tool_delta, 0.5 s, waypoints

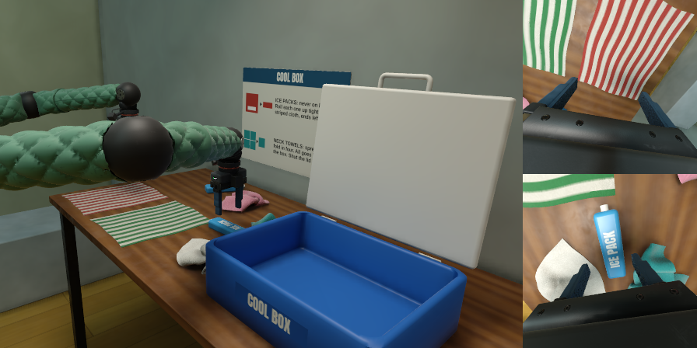R -88 434 1145, 0 100 0, 66 0 75, 75. L -491 331 1477, 0 100 0, -77 0 64, 110. Camera 525, 1 27 96, 100 -3 0

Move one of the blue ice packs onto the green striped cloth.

R501506575500500505500 L500500500500500500500
